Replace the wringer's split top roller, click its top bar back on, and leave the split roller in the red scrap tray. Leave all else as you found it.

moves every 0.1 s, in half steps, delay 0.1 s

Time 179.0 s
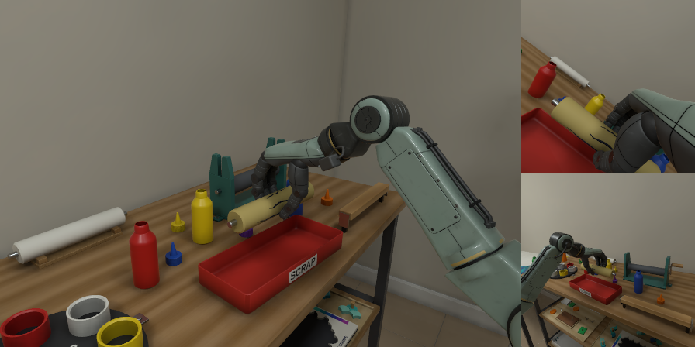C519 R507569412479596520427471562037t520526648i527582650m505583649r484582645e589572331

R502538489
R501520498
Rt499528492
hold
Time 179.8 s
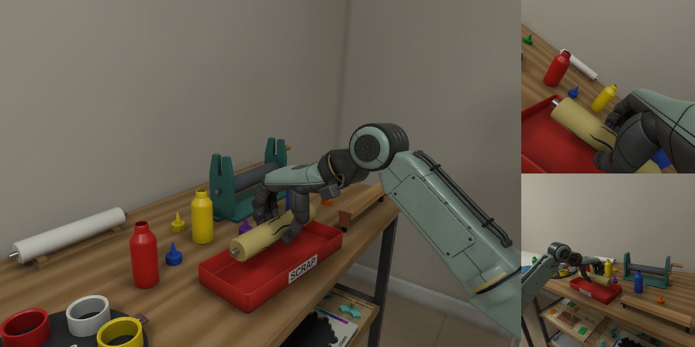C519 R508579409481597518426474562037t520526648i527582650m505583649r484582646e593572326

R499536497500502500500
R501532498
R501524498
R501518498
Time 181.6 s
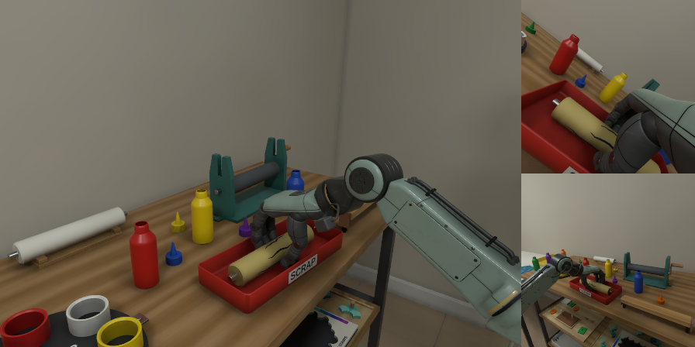C519 R507591408482597517427475563044t520524648i527587650m505587650r483587646e597572322

Rt500494501
Ri500499500
hold
R503502499t499493500i500504500m500503500r500504500
R503486499t499489500i500508500m500506500r500508500
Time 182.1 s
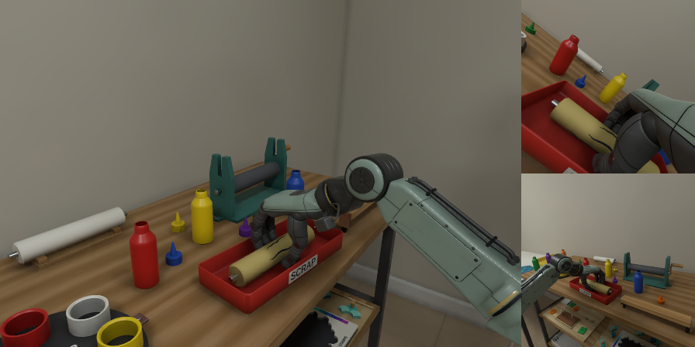C519 R507591408482597518427475563047t520522648i527587650m505588649r483587646e597572322

R500468500t499488500m500507500r500508499
R497456501t500497500i500504500
R496450500t500504500
R486444501501500503500
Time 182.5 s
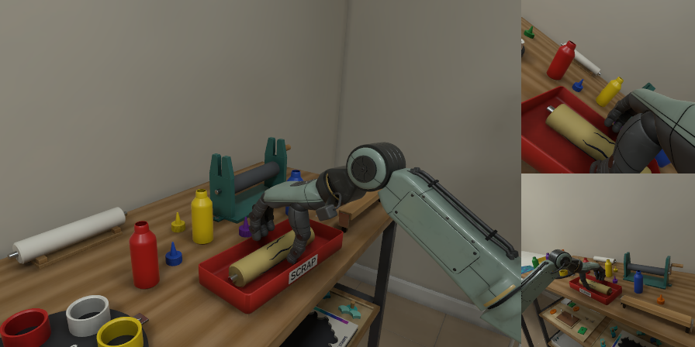C519 R508585408482597518427475563065t519511648i527595650m505595650r483596645e595572323

R470440504502500504500
R445440503504498505500
R424444505505498507500t500501500
R411450506507498508500
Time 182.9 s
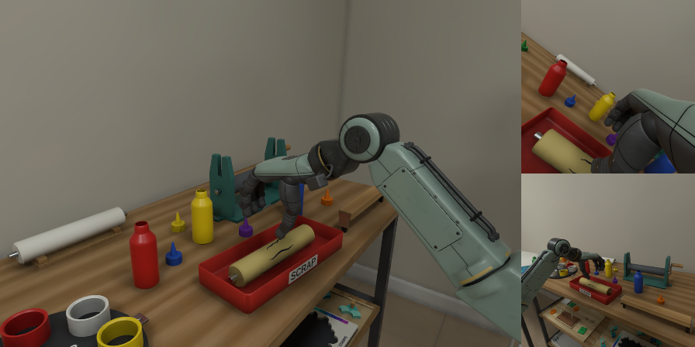C519 R501572409479596519427471562061t519516648i527595650m505596650r483596645e589572330

R404456507507498508500
R401464508507498508500
R398470508505498507500
R396476509503498506500
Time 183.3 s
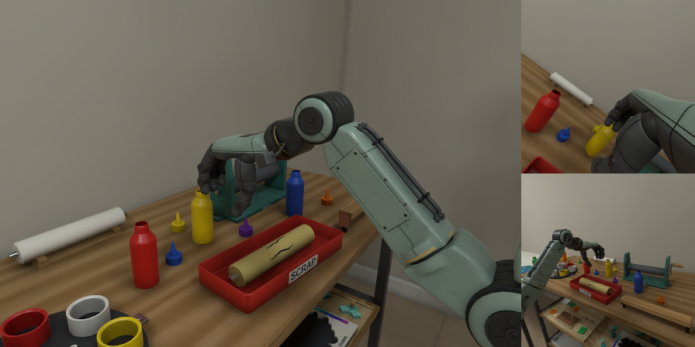C519 R480562410473594523428465560060t519516648i527595650m505596650r483596645e575570340

R393482510503498506500
R395488511504498505500
R395490511
R394494513501498503500
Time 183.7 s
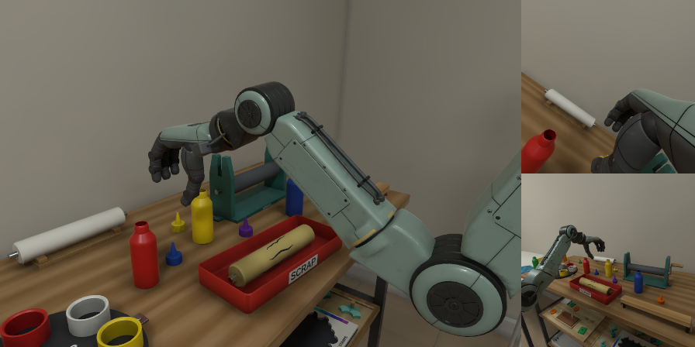C519 R456558412470592525429461558060t519516648i527595650m505596650r483596645e559564347

R393500514499498502500
R394508515498498499500
R395514514498498499500
R403522516498498499500
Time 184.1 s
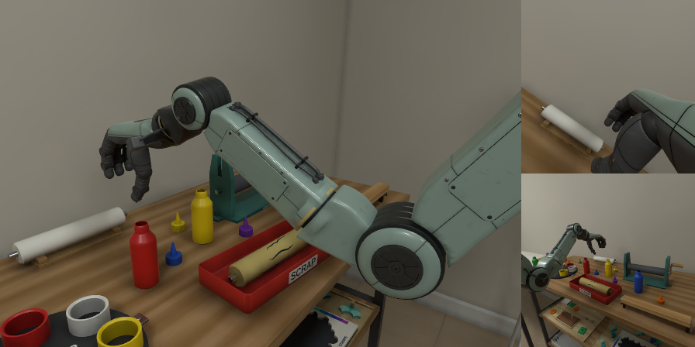C519 R432558415470592524428462558060t519516648i527595650m505596650r483596645e542555352

R414530517498498496500
R426540517
R436552519498498499500
R456554516
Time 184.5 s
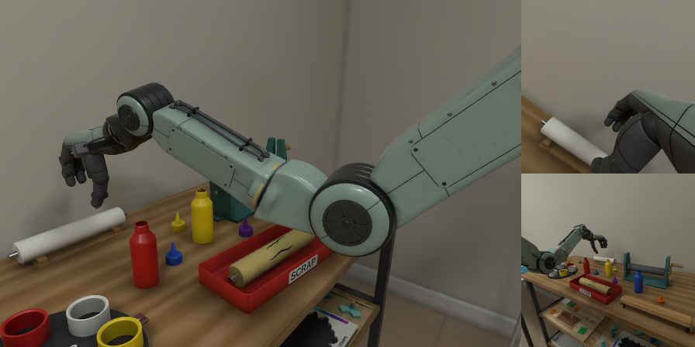C519 R413564418473594522426465558060t519516648i527595650m505596650r483596645e528543357

R476544514500500500500
R492530507
hold
R502504501
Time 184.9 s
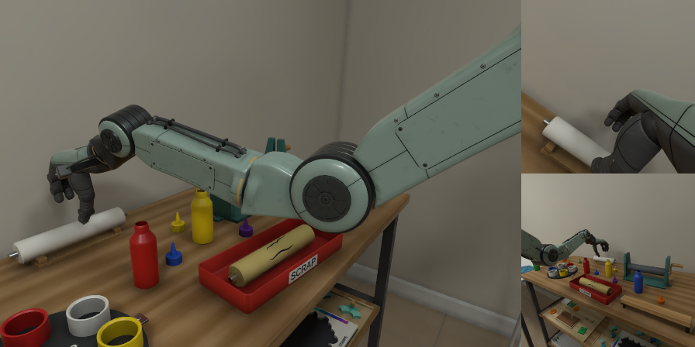C519 R406573421474594521425466558060t519516648i527595650m505596650r483596645e524538359

hold
hold
hold
R495512504497500498500t500502500i500498500m501498500r500498500
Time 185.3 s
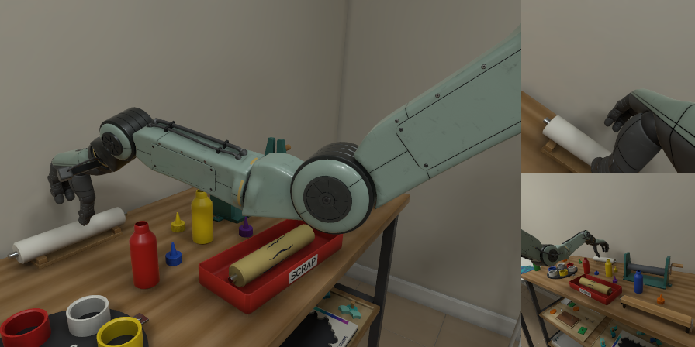C519 R406573421473594521426466558060t519516648i527595650m505596650r483596645e524538359

R491526508494500494500t500504500m501499500
R487538511495500493500t501511499i500494499m500497499
R483546513495500493500t500502500i500498500m500498500r500498500
R486544513494500494500t500502500i500498500r500498500
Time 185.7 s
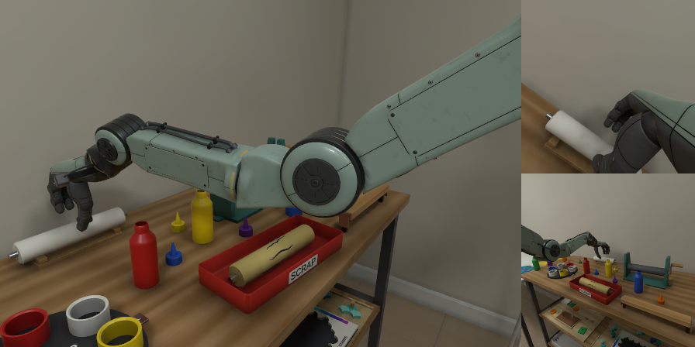C519 R404580423478596518424471559050t520523648i527591650m505594649r483594645e521533361

R490536510t499497501i500501501m500499501
R494530506m500499500
R495526504500500500500t500499500m500499500
R496514502
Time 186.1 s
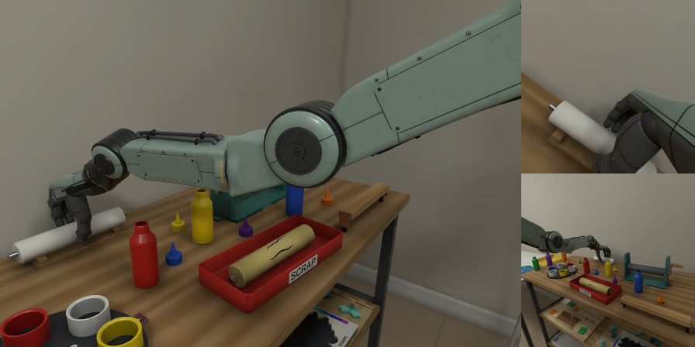C519 R401588424479597516424474559052t519521649i527592651m505592650r483593645e515525364

Ri500499499
hold
hold
Rt500502500i500497500m500498500r500498500
Rt500505500i500496500m500495500r500495500
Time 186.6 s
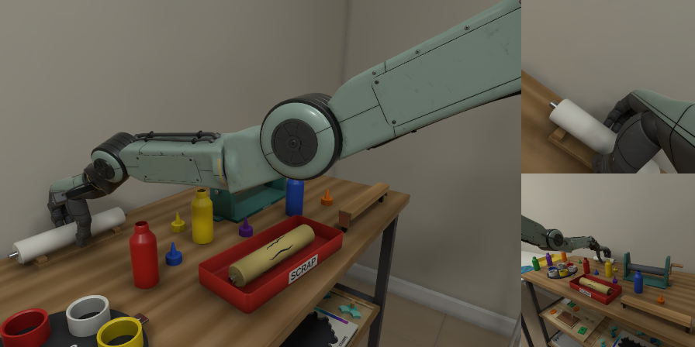C519 R401589425479597516424474559051t519521648i527591650m505592650r483593645e514523365

Ri500496500
Rt500504500i500496500m500495500r500495500
R500500500t500498500i500496500m500495500r500496500
Rt500498500i500496500m500495500r500496500
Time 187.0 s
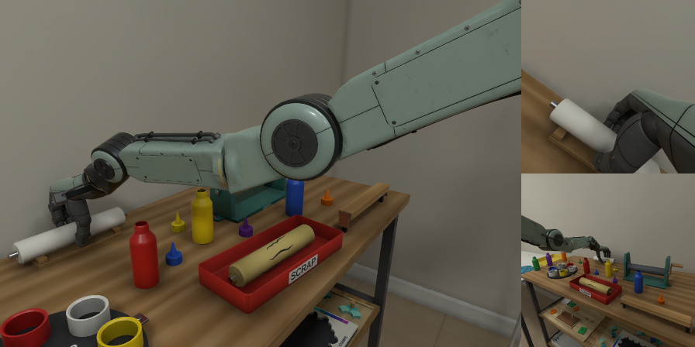C519 R401589424479597516424474559042t520524649i527585650m505586650r483587645e514523365

Rt500502500i501500500m499500500r500495500
Rt501514498i500495499m500498499
Rt502524495i500489497m500495498
Rt502528493i499486497m501492498r501496499
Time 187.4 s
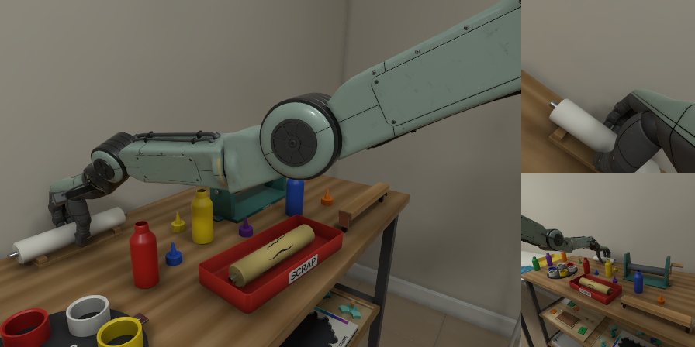C519 R401589425480597516424474559040t520525649i527584650m505584650r483583645e514523365

Rr501495499
Rt502528493i500485497m500491498
Ri500485496
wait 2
R500482500
R502464501
R509448508502500504500
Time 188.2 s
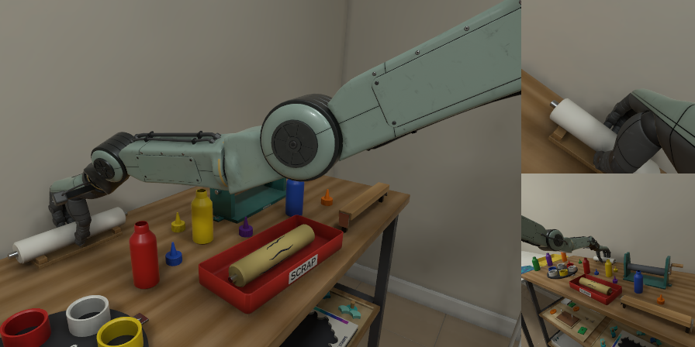C519 R401589424480597516423475559038t520526649i527583650m505583650r484583645e515524364

R524442514504500505500
R541444521505500507500
R549448528507500508500
R560452537508500509500
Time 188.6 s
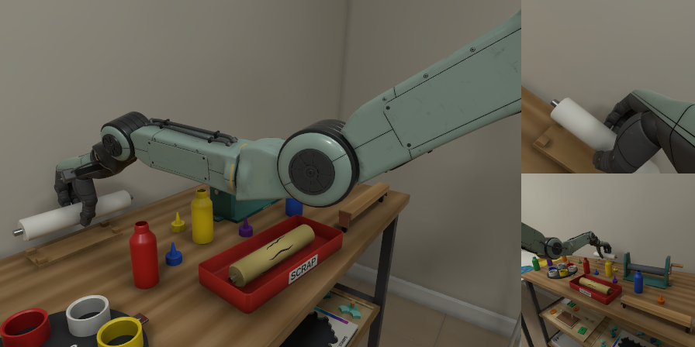C519 R406577427476595518425470558038t521526649i527583650m505583650r484582645e522533363

R571446545510498510500
R582446550508498509500
R586446552507498508500
R586450554506498506500
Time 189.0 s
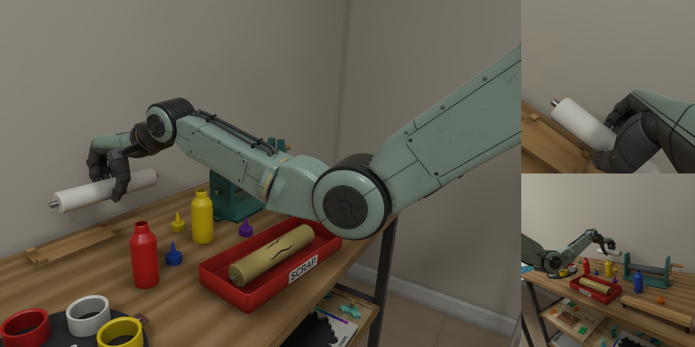C519 R421567437469592524427461556038t521526649i527582650m505582650r484582645e534544364

R587454557t500529492m501493497r500496499
R587456557502500501500
R587456557502498501500
R589458558
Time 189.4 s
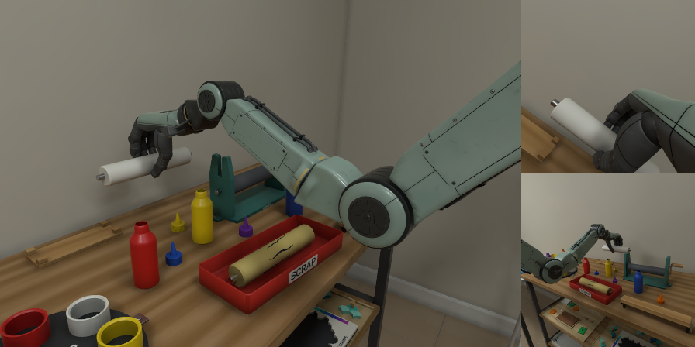C519 R439557449466590526427457554038t520526649i527582650m505583650r484582645e544549369

R588458560
R588462560498500499500
R589464558499498497500
R591466559499498497500
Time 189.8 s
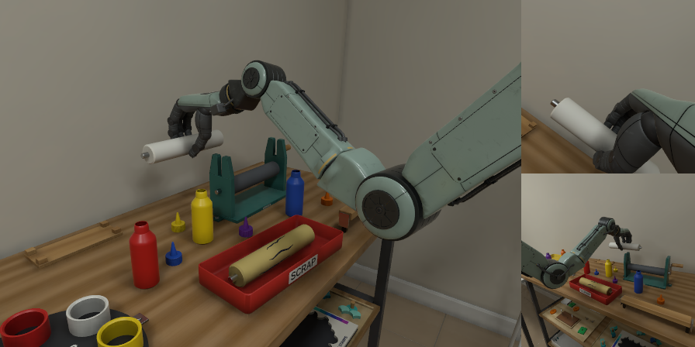C519 R459549462465590526427457553038t520526649i527582650m505583649r484582645e552549376

R591470559499498497500
R592476557t499528492m500493498
R588480555
R579488550
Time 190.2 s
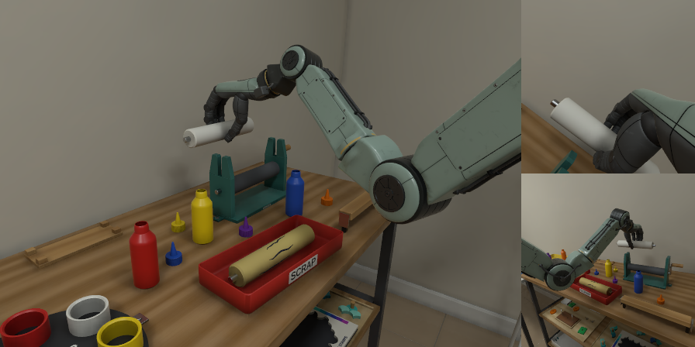C519 R479543475466591525425458552038t520526649i527582650m505583649r484582645e560547384

R563498539
R545510526500498500500
R528520516
R514520508
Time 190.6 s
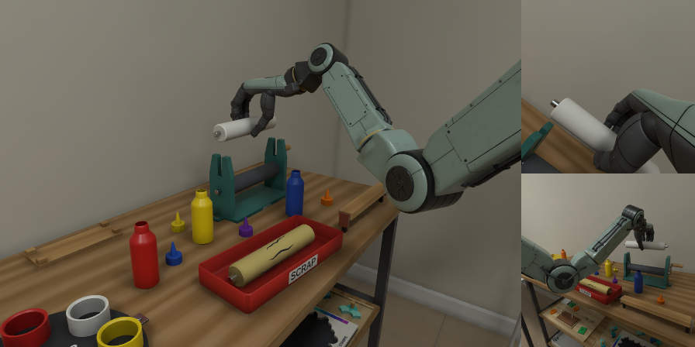C519 R493543484466591525425458551038t520526649i527582650m505583650r484582645e567546389

R503508502503502499500
R501498498
R499496497500500500500
hold
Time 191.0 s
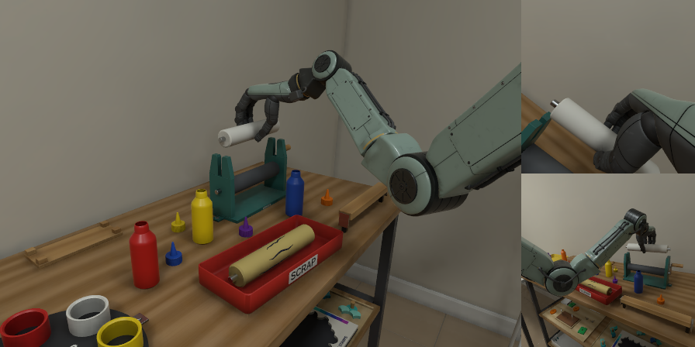C519 R495546485466590526425457551038t520526649i527582650m505583650r484582645e568547388

hold
R504510498500502500500
R505520496499504502500
R502524497
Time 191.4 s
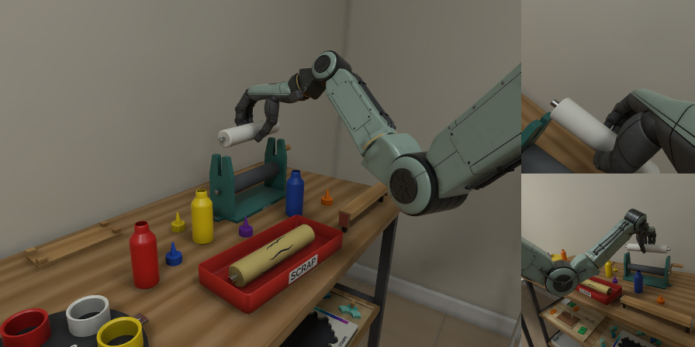C519 R495547485466591526425458551038t520526649i527582650m505583650r484582645e568547388

R501522498
R501524498
R501522498
R501520498
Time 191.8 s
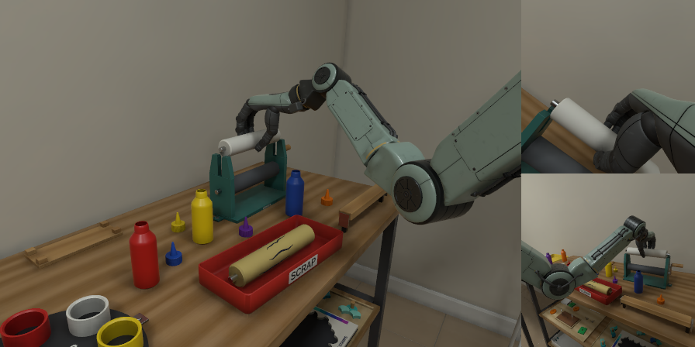C519 R495553485466590525426457553038t520526649i527582650m505583650r484582645e569550386

R501522498
R500528500t498528493
R500532500
R501532498
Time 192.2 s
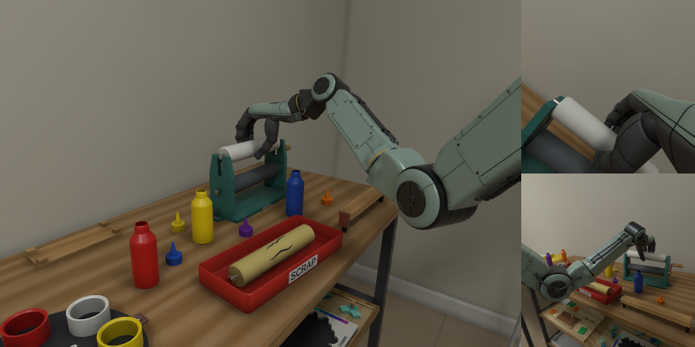C519 R495558485466590526426457553038t520526649i527583650m505583650r484582645e570551384

R501528498
R501524498
R501518498
R501508498
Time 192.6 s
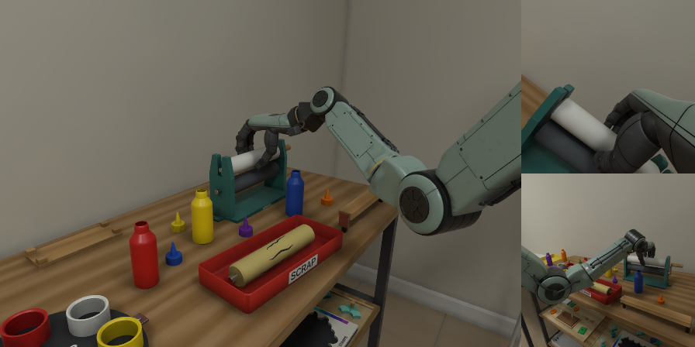C519 R495566485466590526426457553038t520526649i527583650m505583650r484582645e570552382

hold
R501498498
hold
R501500498t498521495i500489498m501495499
Rt499507499i500496500m500498500r500499500
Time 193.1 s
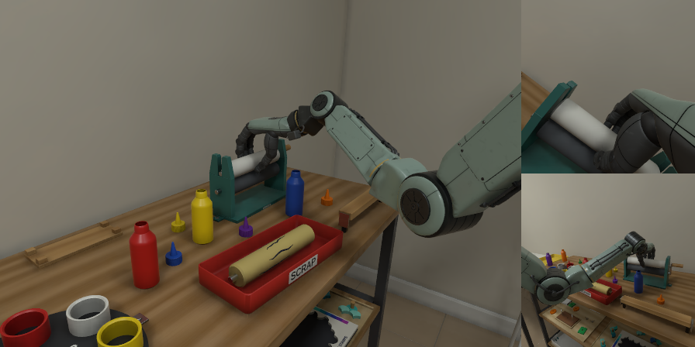C519 R495567485466590526426457553038t520526649i527583650m505583650r484582645e571553382

Rt500499500i500501500m499500500r500501500
Rm500500499
Rm500501500r500501500
Rt500499500i500501500m500501500r500501500
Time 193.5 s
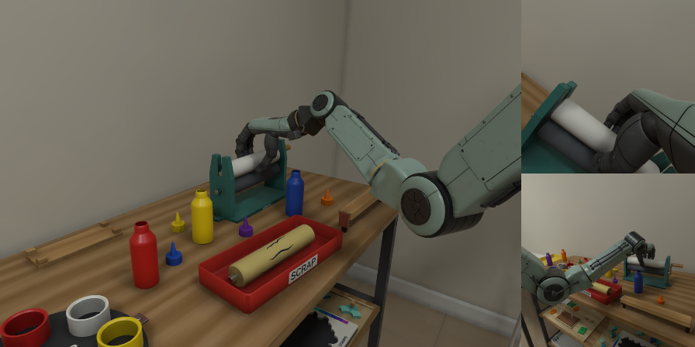C519 R495567485466590526426457552042t520523649i527585650m505585650r483584645e571553382

Rt500497500i500503500m500503500r500503500
Rt499496500i500504500m500503500r500503500
Rt500498500i500502500m500503500r500503500
Rt500501500i500501500r500503500
Rt500502500
Rt500502500
hold
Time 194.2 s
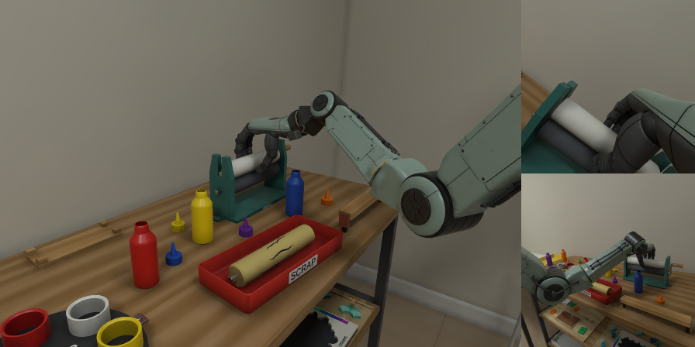C519 R495567485466590526426457552047t520522649i527588650m505588650r483589646e571553382

Rt500501500
hold
R500496500t500499500i500502500m500502500r500502500
R506484497t500496500i500505500m500505500r500505500
R512468491t500494500i500507500m500507500r500507500
R518458485
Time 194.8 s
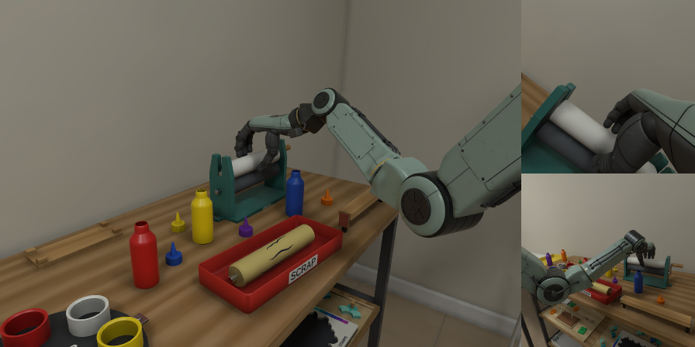C519 R496565484466590526426457552052t520521649i527592650m505592650r483593646e571553382

R525454484
R539456483497500498500
R558462480496500495500
R576472477496502495500
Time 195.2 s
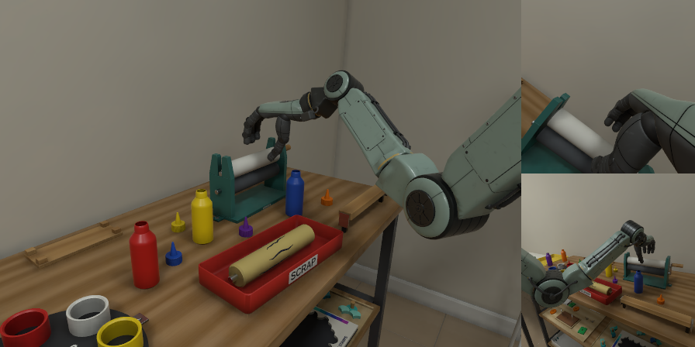C519 R503555480467591525426458553059t520517649i527596650m505596650r483596646e573554381

R591484474496502495500
R598498473
R601508477498502499500
R601518477
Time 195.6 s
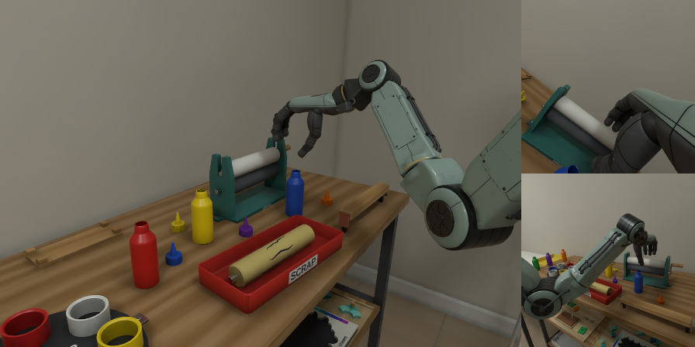C519 R523552475469592524426461555060t520517649i527596650m505596650r483596646e580557378

R600522479
R599526481496502495500
R596528481490502490500
R592532484484502484500
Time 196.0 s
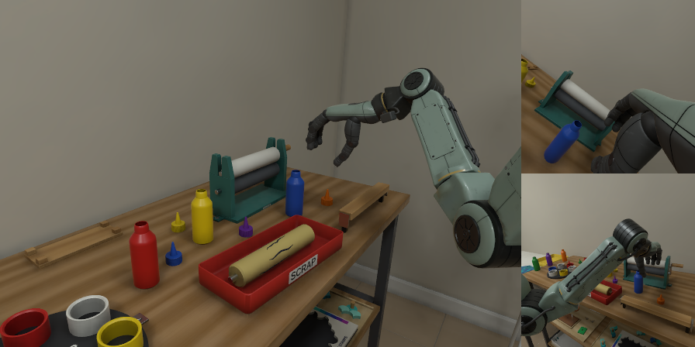C519 R545557470471593523426463557060t520517649i527596650m505596650r483596646e590561372

R586532487481502477500
R572530491478502474500
R557526493478502474500
R540522495482500476500
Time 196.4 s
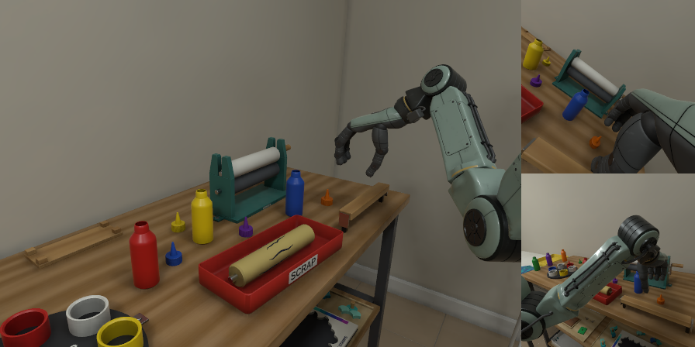C519 R563564467487599510423484561060t520517649i527596650m505596650r483596646e594560374

R527518497487500483500
R517518498491500488500
R510518499493500492500
R504512498
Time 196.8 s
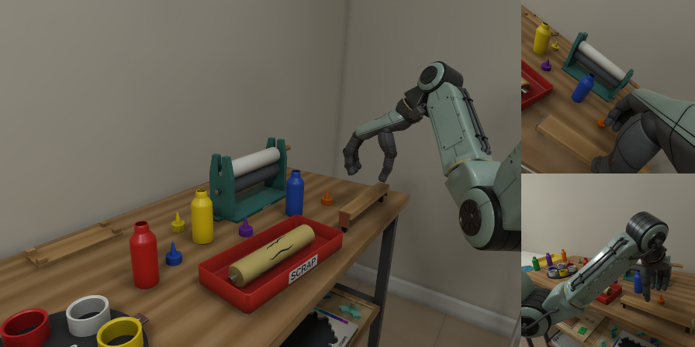C519 R569568466499600501422499562060t520517649i527596650m505596650r483596646e595558378

hold
hold
hold
R499514502t500503500m500499500r500497500
R499530502t500504500i500498500m500498500r500498500
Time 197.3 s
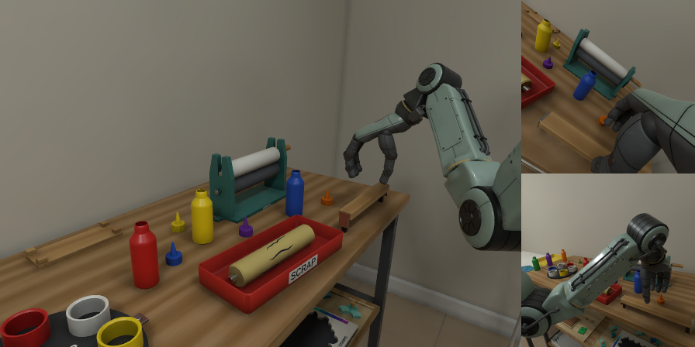C519 R569569465500600500422500562060t520517649i527596650m505596650r483596646e594558378

R500544500t500502500i500499500m500499500r500496500
R502550501t500507499i500496500m500498499
R500548500t500501500i500499500m500498500r500499500
R500538500t500502500i500498500r500499500
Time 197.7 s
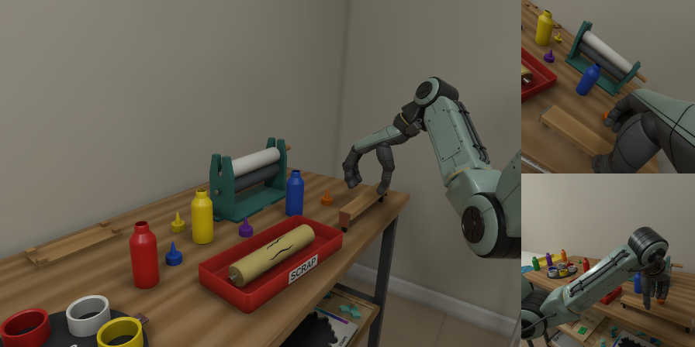C519 R569578466500600500422500562054t520521649i527594650m505594650r483593646e594560375

R500530500t500498500m500498500
R500522500
R500512500i500499500
Rt500499500
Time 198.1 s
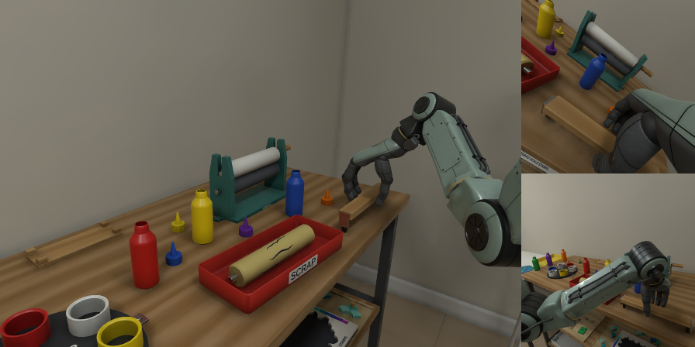C519 R569585466500600500422500562051t520522649i527592650m505592650r483592646e594561372

hold
hold
Rt500503500i500496500m500497500r500496500
Rt500504500i500495500m500495500r500495500
Rt500504500i500495500m500495500r500495500
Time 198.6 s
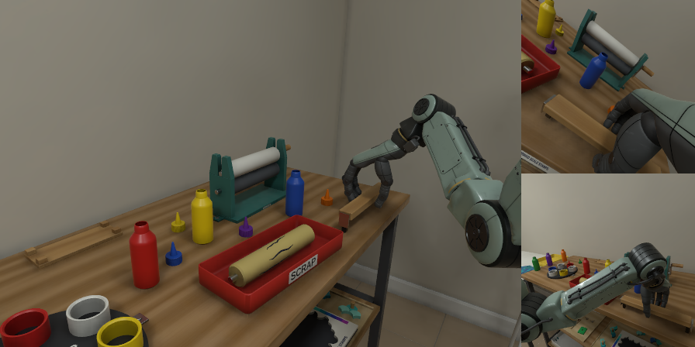C519 R569586466500600500422500562048t520522649i527589650m505590650r483590646e594561372

Rt500504500i500495500m500495500r500495500
Rt500504500i500495500m500495500r500495500
Rt500504500i500495500m500495500r500495500
Rt500504500i500495500m500495500r500495500
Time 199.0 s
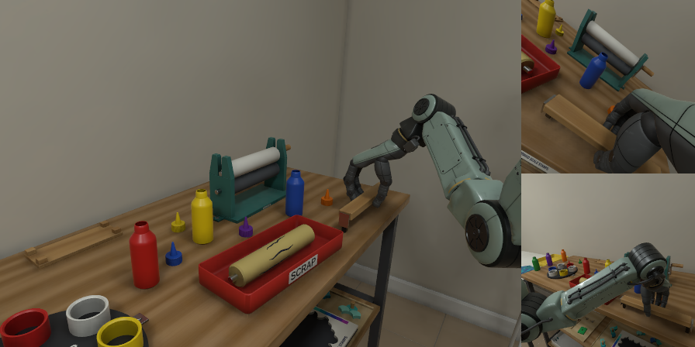C519 R569586466500600500422500562036t520527649i527583650m505583650r483583646e594561372

Rt500504500i500495500m500495500r500495500
Rt499499500i500497500m500495500r500494500
Rt500505499i500497499m500499500r500499500
Rt501517496i500492498m500498499r501498499
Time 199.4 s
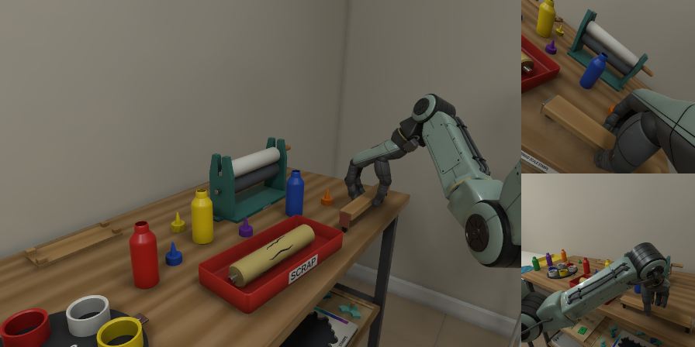C519 R569586466500600500422500562032t520527649i527578650m505578650r483577646e594561372

Rt502528492i500488496m501496498r501496499
Rt502528491i500486495m501494497
Rt502528492i499484495m501492497
Rm500492497r500495498
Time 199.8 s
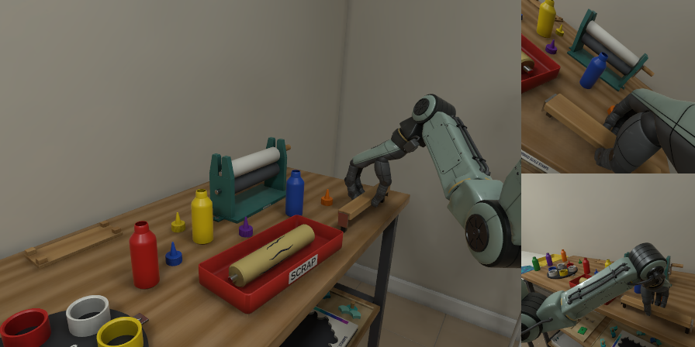C519 R569586466500600500422500562028t521531648i527579650m505579650r484578646e594561372

hold
Ri500483495
R500492500
R498476499
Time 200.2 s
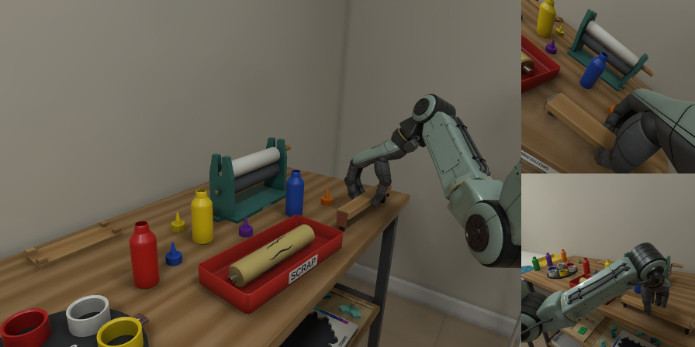C519 R569586466500600500422500562028t521531648i527579650m505578649r484577645e594561372

R495458501
R486444504
R468436507
R449430512500498500500
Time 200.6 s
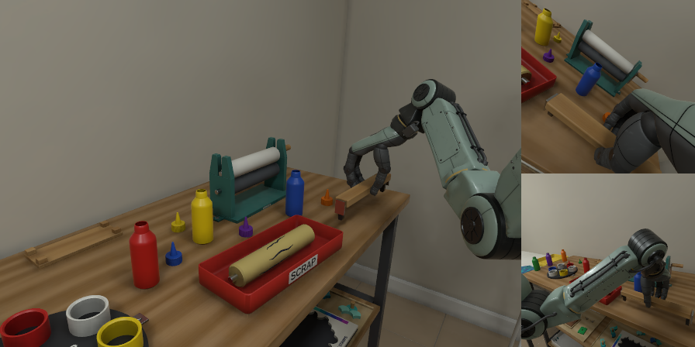C519 R567576467500600500422500562028t521531648i527579650m505578649r484577645e594560375

R434430518
R425434519500498500500
R419442520500498500500
R416446521
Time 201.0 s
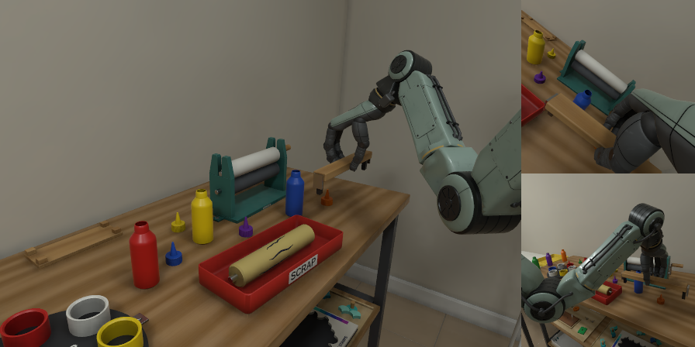C519 R552562470500600500421500561028t521531648i527579650m505578649r484577645e588554384

R415448520500498500500t499527492r500497499
R414452522502496501500
R413456524
R411458523501498503500
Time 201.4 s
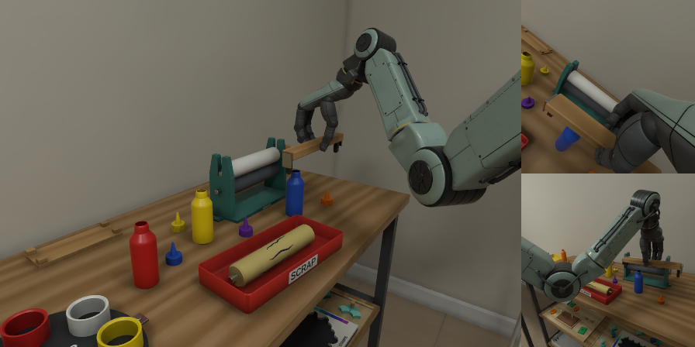C519 R533551475500600500420500560028t521531648i527578650m505578649r483577645e578546393

R409460522
R408462523502498501500
R408464523502496501500
R414470522
